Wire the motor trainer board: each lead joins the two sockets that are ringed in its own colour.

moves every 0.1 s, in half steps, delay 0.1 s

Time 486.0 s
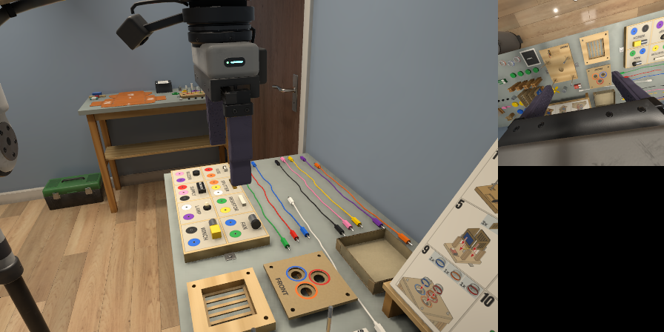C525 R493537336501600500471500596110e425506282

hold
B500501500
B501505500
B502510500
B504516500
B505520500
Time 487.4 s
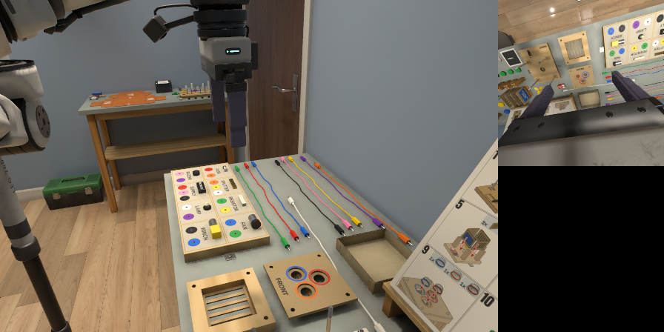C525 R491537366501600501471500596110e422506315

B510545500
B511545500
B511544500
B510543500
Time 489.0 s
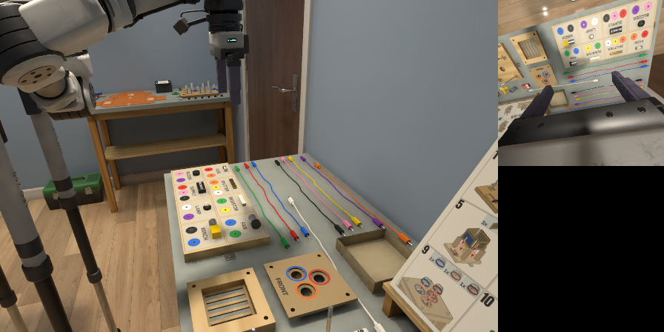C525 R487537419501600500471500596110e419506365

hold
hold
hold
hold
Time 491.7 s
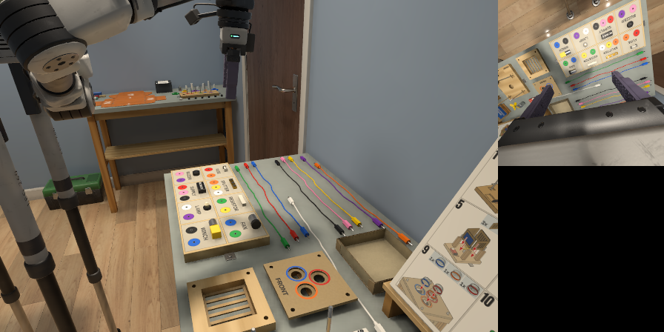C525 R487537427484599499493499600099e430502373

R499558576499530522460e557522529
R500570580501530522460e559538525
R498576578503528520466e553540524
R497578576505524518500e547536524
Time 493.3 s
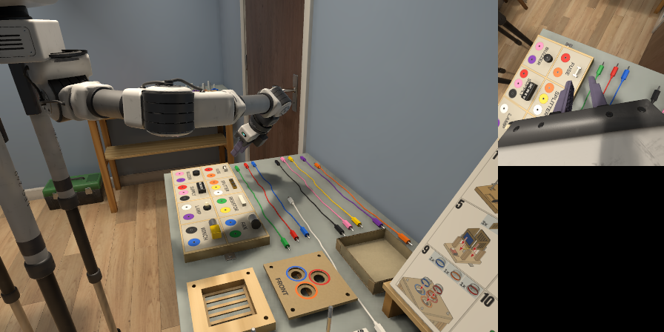C525 R487600487449575541562500578029e462543394

R500552548515530515500
R502536534515526511500
R501524522512522509500
R501516512508516506500
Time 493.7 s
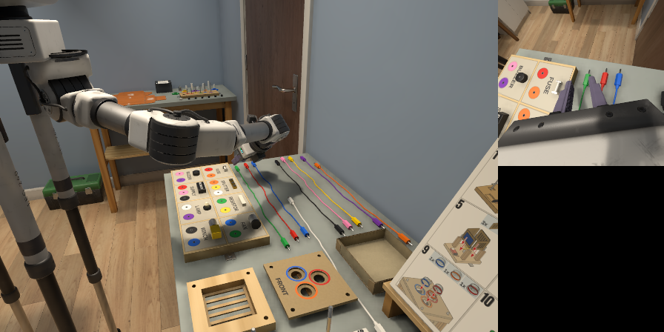C525 R487610496451565558577500564029e460555393

R500512508506510504500
R500510504
hold
R500504500
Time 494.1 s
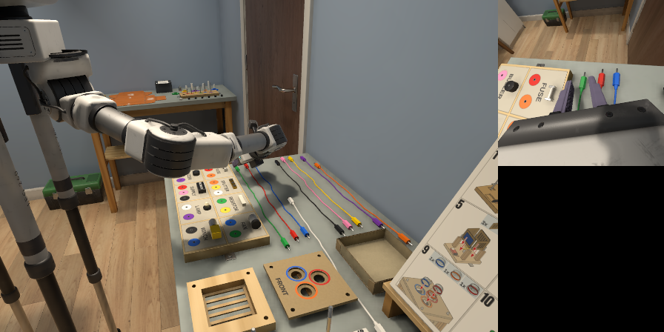C525 R487613498453561564581500559029e459558392

hold
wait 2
R500500500
R498504504500504500500
R498508508
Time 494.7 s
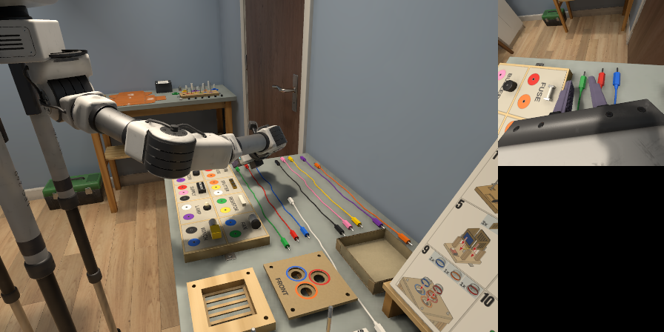C525 R487613498454561564581500559029e459558392

R498510508500504500500
R498510508500504500500
R496510506500504500500
R496508506
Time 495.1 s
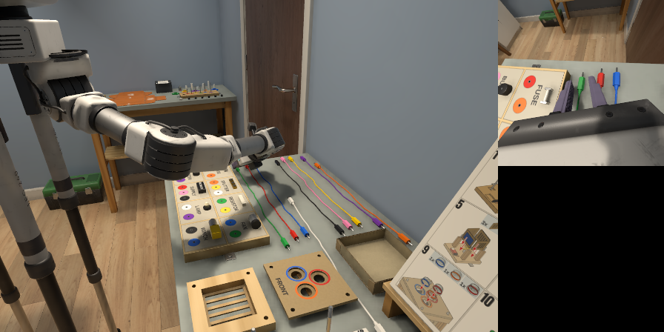C525 R487615500456561565583500556029e459559392

R496510506
R496510506
R498512504
R500512502
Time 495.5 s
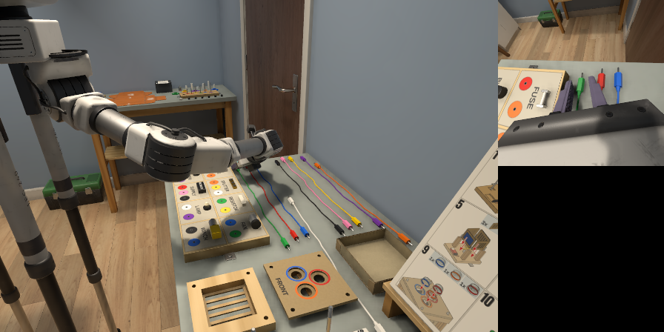C525 R486617501456561566583500556029e459561393

R500512500
R500500500
hold
hold
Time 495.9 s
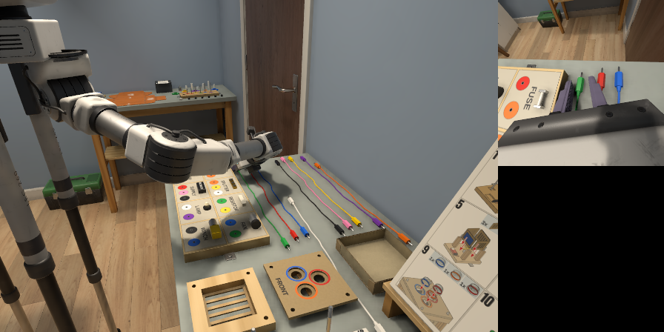C525 R486618501456561566583500556029e459561393

hold
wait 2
R500500500500500500471
hold
hold
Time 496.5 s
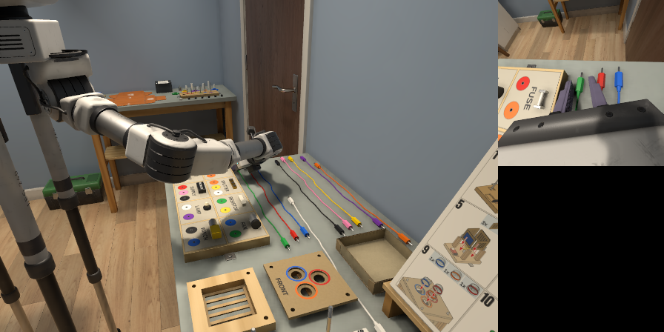C525 R486618501456561566583500556020e459561393

hold
hold
R500490496498502498500
R500474492494506496500
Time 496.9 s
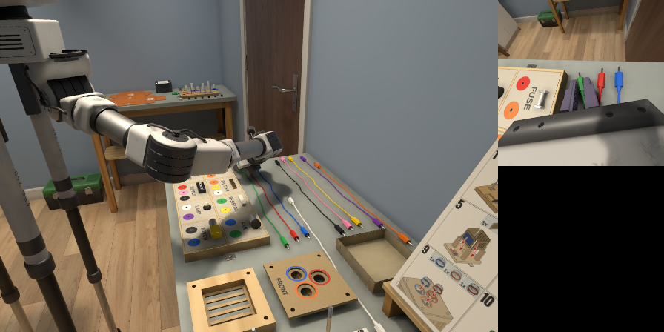C525 R486617501457562566583500555012e459560392

R499462486486514493500
R497458482479520487500
R497460476475524485500
R497462470473526487500
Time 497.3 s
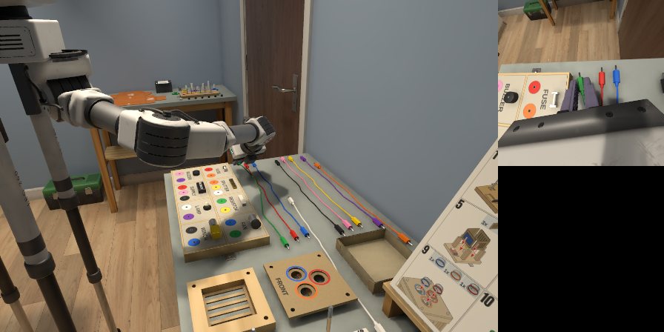C525 R485609497470573561590500544012e457545387

R496464464471526489500
R496466462471526489500
R496468458469526489500
R496470452470526491500
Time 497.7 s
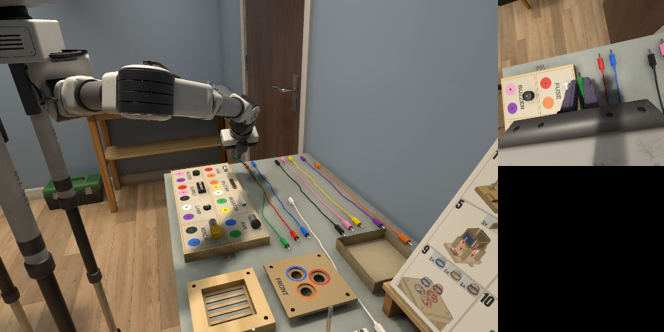C525 R484602489487586549596500526012e454522385

R496474448470526493500e474418503
R494478446470526495500e476452495
R494480446470526497500e480474491
R495482444470526497500e481486489
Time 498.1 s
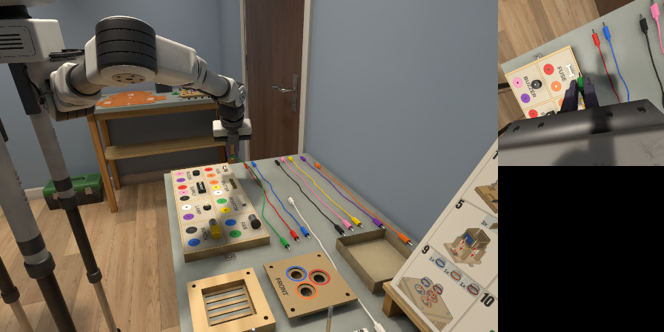C525 R483598478497595530600500508012e448509385

R495486442468526499500e490498490
R493490440468526501500e493506488
R493492440468526501500e498514490
R493496442468526503500e504522492
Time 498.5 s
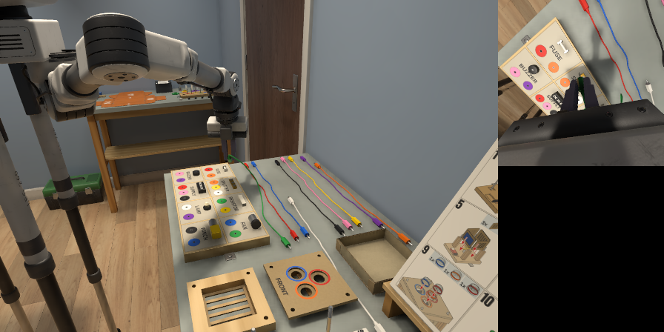C525 R481595466501600509599500489012e446510382

R493498442468526505500e506524492
R493500444470526505500e508508506
R494504446470526507500e510506508
R494506448470526509500e514514509
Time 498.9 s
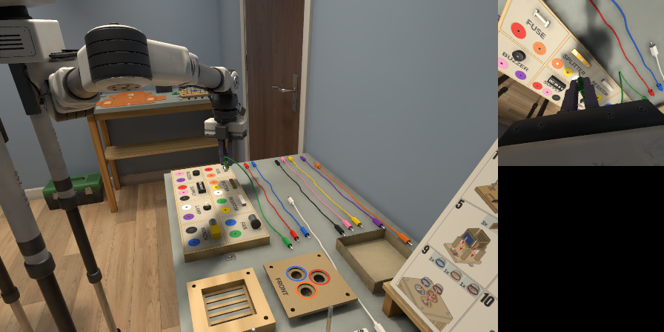C525 R480595454496599488596500470012e448513382

R494510450470526511500e519512517
R494512454470526511500
R496512458471526513500
R496514464473526515500
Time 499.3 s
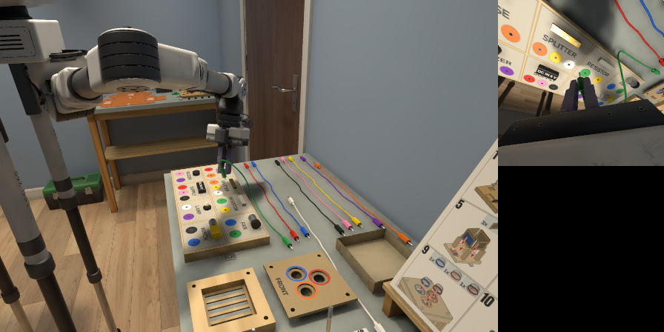C525 R479597445483594469588500453012e452514386

R497518468473526515500
R495518474475524517500
R495518480477522517500e528508533
R497516486481520515500e523504531
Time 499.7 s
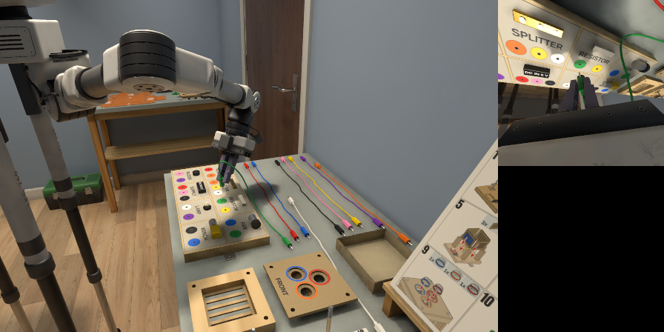C525 R478601439466584458578501438012e457516392

R500514492486514509500
R500512496492508506500
R500510496496504504500
R500508498
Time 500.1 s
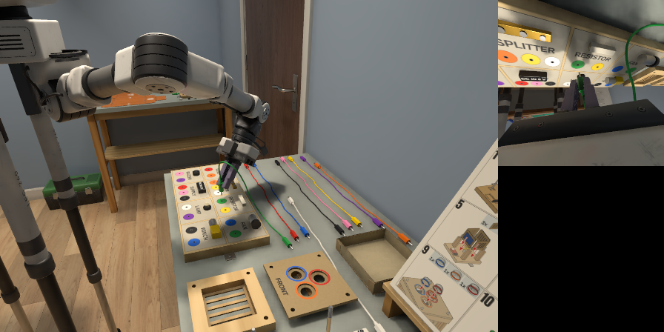C525 R478604438458579455573500432012e460518396

R500506500
hold
hold
hold
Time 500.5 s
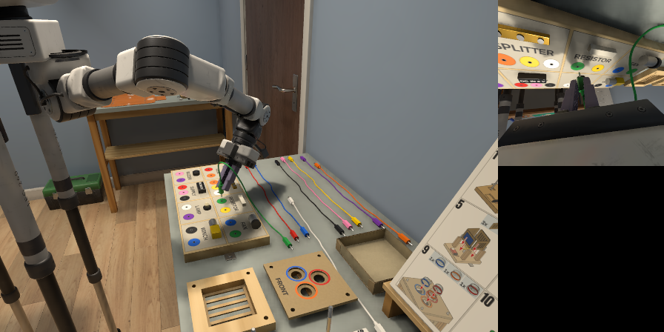C525 R478605438458579455573500432012e460518396

hold
hold
hold
hold
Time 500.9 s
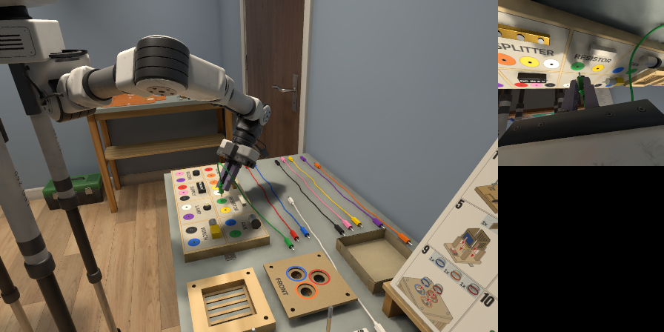C525 R478604438458579455573500432012e460518396

hold
hold
hold
R500502500
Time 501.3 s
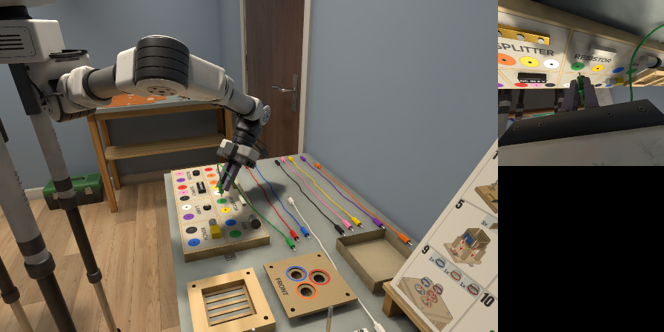C525 R478604438458579455573500432012e460518396

R498506500
R496510502
R496512502
R498512500
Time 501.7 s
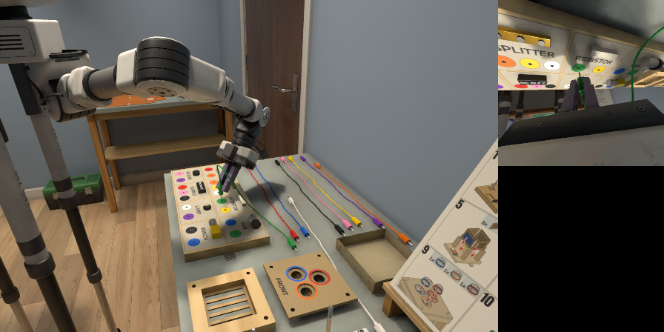C525 R477606438458579455573500432012e461519396

R500512500
R500512500
R500512500
R500512500
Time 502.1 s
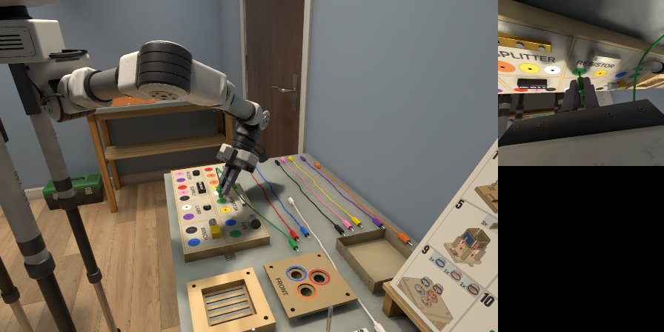C525 R477608438458579455573500432012e461521396

R500516498
R500514500
R498514500
R498516500
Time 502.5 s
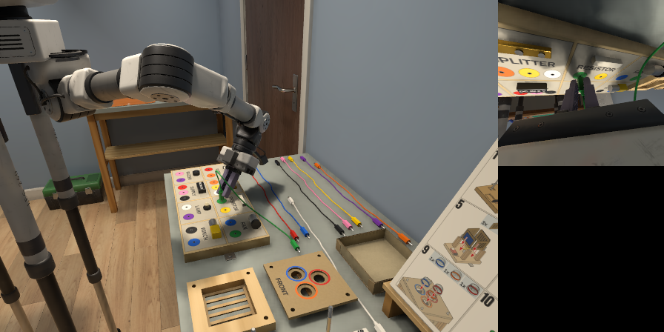C525 R477610438458579455573500432012e462522397

R498520498
R498522498
R498520498
R498526498
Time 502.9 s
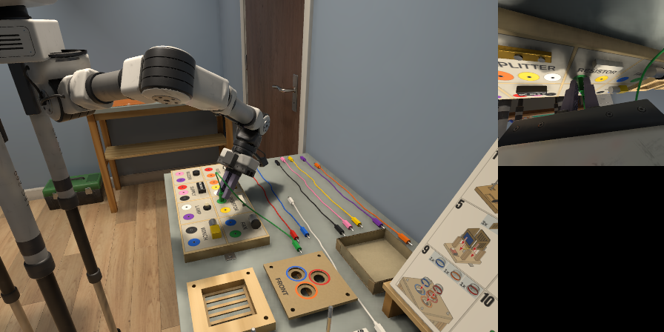C525 R477611438458578454573500432012e462523397

R498530498
R500498500502500500500
hold
hold
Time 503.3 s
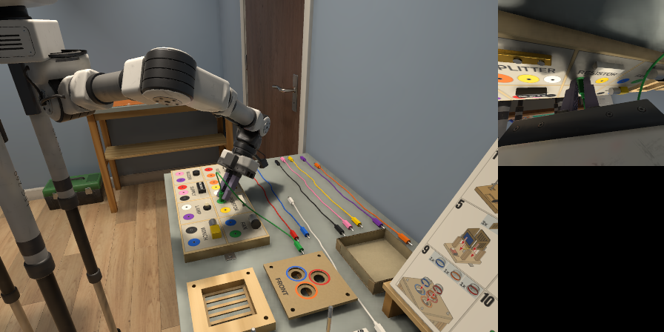C525 R477612438457578455573500432012e462523397

hold
hold
hold
R500498500500500498500
R500500500
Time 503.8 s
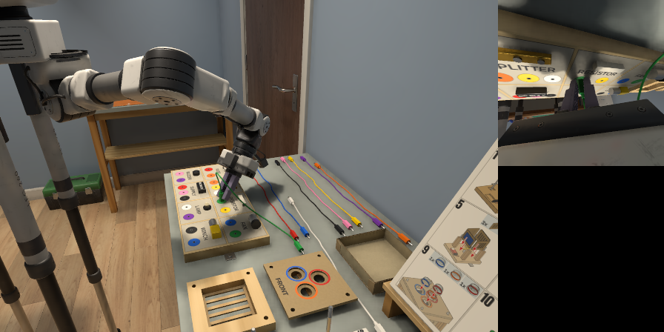C525 R477612438458579455573500432012e462523397

hold
hold
R500500500500500502511
hold
hold
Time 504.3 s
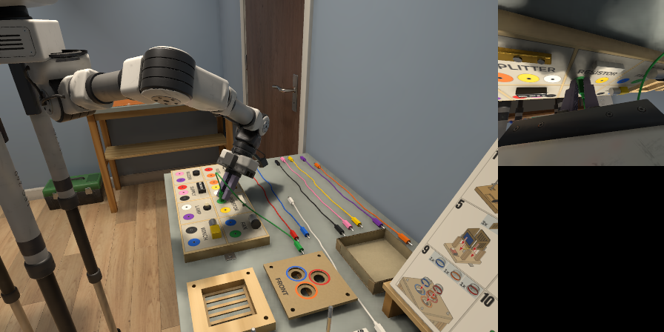C525 R477612438458579455573500432012e462523397

hold
hold
hold
R502494500502504498500
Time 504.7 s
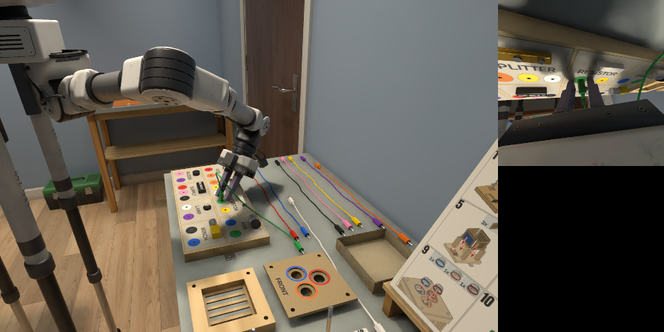C525 R477612438458579455573500432023e462523397

R508484504504510494500
R514476503508518490500
R518476501513524485500
R520480495515530483500
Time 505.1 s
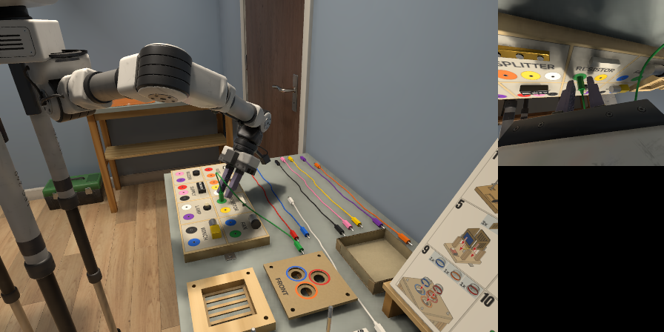C525 R479609439458583462567499426023e459520393

R522482493515532481500
R522484491513532481500
R523484487511532479500
R525486483511532479500
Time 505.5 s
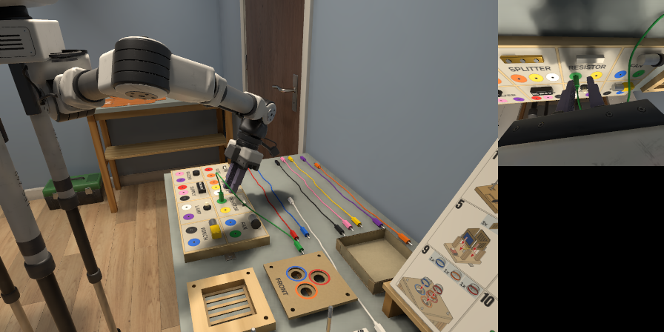C525 R484605437463591480548500412023e451517384

R527488481509532478500
R529490481509532478500
R531492479507532478500
R531494475505532476500
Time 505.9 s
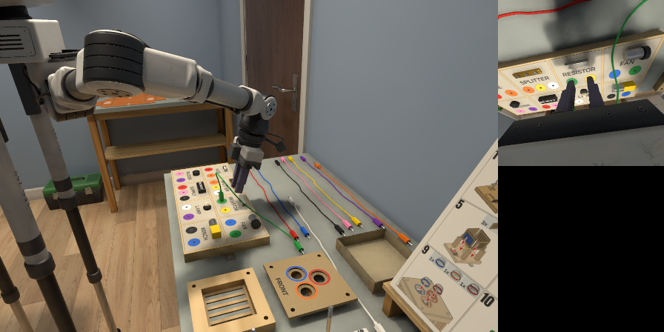C525 R490602433475597493527500404023e443514377

R533496472505532476500
R533496470503532476500
R533498468501532476500
R533500468499532476500e471504477
